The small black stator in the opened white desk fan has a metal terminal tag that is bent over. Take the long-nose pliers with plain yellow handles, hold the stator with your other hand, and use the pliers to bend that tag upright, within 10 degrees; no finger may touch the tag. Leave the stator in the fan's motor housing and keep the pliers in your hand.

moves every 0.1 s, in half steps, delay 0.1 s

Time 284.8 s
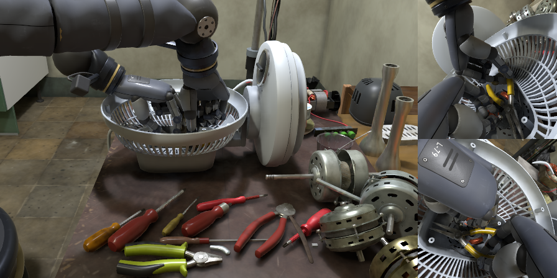C527 R499583411496594467523533592000t515537625i516556626m507544564r490541557l478541552e432523362 L486587424533594503406533493003t517460622i524443624m506441624r490459561l479459555e424529496

Rt500498500i500502500
R499502498t501497500i500503500
R499502498498500501500t500495500i499504500m500500501
R499502498496500502500t500488499i499512499m500500502r500500503l500500502
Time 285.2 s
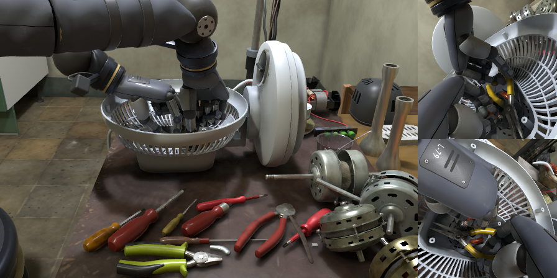C527 R498583411496594467523533592003t515534625i516559626m507544565r490541558l478541553e432523361 L486587424532595503406533493003t517460622i524443624m506441624r490459561l479459555e424529496

R501502497494500502500i499512499r500500504l500500503
R500504496494500501500t500493500i500508500m500498505l500500503
R500504496494500501500t500498500i500502500l500500503
R500504496494500502500i500499500m499500506r500500502
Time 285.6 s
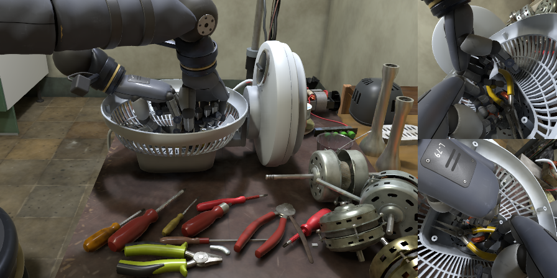C527 R498583410496593463522537590018t515524624i515571625m507543569r490541562l478540556e432522363 L486587424532595503406533493003t517460622i524443624m506441624r490459561l479459555e424529496

R500504496494500502500
R500506496i500499500m500500502r500500502l500500501
R500508496496502502500m500500501r500500502
R500508496
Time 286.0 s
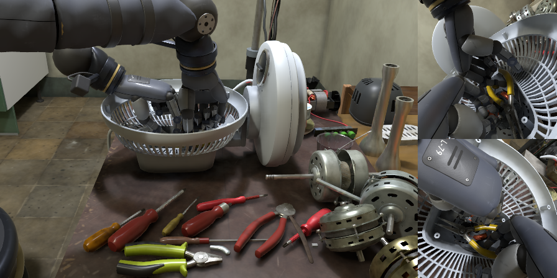C527 R498583409495592461522540589017t515525624i515570625m506543574r490541564l478540558e432522365 L486587424532595503406533493003t517460622i524443624m506441624r490459561l479459555e424529496

R500508496498500501500r500499502l501499502
R502508495
Rr500500501
Rt501498501
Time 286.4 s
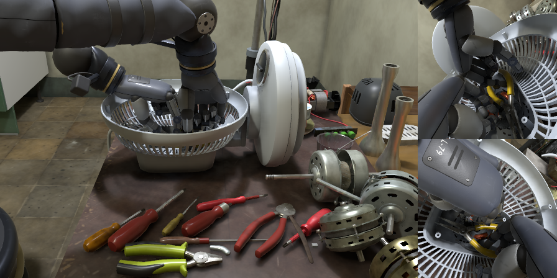C527 R497584409494591459522541588016t515526624i515570625m506543574r490540566l479539560e432522365 L486587424533595503406533493003t517460622i524443624m506441624r490459561l479459555e424529496

hold
R504506498494500502500t501497501
R503504501488500503500
R503502501488502503500
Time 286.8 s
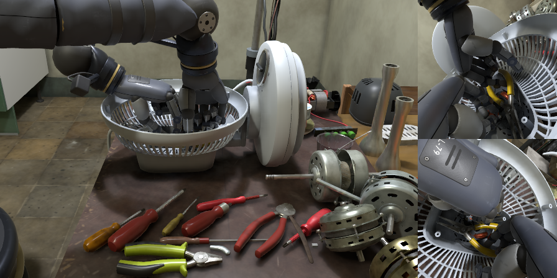C527 R498584409493589455522545587017t515524625i515570625m506543574r490540566l479539560e431521370 L486587424533595503406533493003t516460622i524443624m506441623r490459561l479459555e424529496

R502500499t500501500
Rt500506499i500496499r500500499l500500499
R502500499502500499500t500510498i501492498m500500497r500500497l500500497
R503500501506502499500t500511498i501489498l501500497
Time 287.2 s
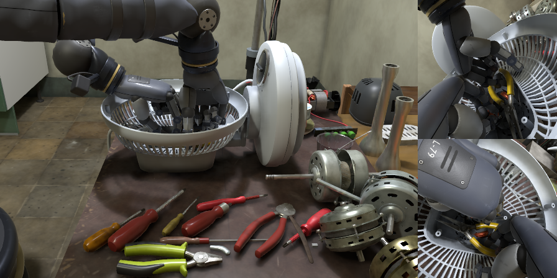C527 R497583408493588454522547585012t516528624i515568625m506543573r490540565l479539559e431521372 L486587424532595503406533493003t516460622i524443624m506441623r490459561l479459555e424529496

R502500499508502499500t500505499i501494499m500500497r500500497
R502500499508502499500t500504499i500495499m500500497r500500497l501501498
R502500499t500499500i499500500m500500497l500500498
R502500499504502500500t500502499i500497499m500500497r500500497l500500498
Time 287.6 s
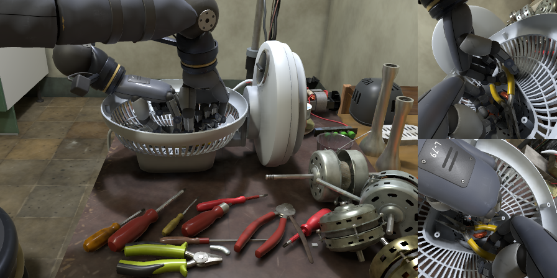C527 R498583408493591458524542587003t516535623i516562624m506543569r490540562l479540556e432521366 L486587424532595503406533493003t516460622i524443624m506441623r490459561l479459555e424529496

Rt500498500i500501500m500500497r500500497l500500498
R503502501t500502499i501498499m500500497l500501498
Rt500498500i500501500m500500497r500501497l500501498
R503502503500502500500t500504499i500495499l500501498
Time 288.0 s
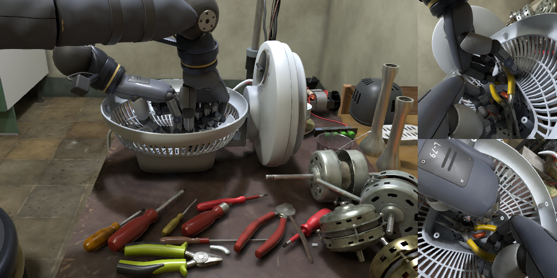C527 R498583409493591459525541588003t516535622i516561623m507543565r491540559l479541553e432521366 L486587424532595503406533493003t517460622i524443624m506441623r490459561l479459555e424529496

Rt500504499i500495499m500501498r499501498l500501498
Rt499498502i499503502m500500510r499499508l500498507
Rt499494502i499506502
Rt500499501i500501501m500500508r500500507l500498506
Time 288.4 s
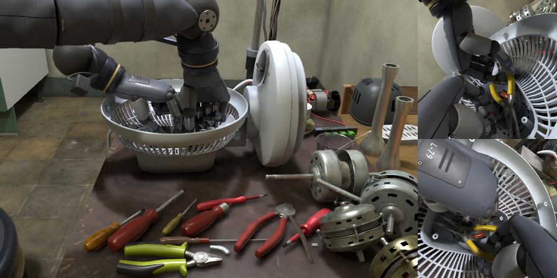C527 R498583409492591460526541588005t515533623i515563625m507543571r490540563l479539557e432521366 L486587424532595503406533493003t516460622i524443624m506441623r490459561l479459555e424529496

Rt501507498i501492498m500501498r500501499l500501499
Rt501510497i501489497m500500497r500500497l501501497
Rt500501501i500498501m500500502r500500501l501500501
Rt500497501i500502501
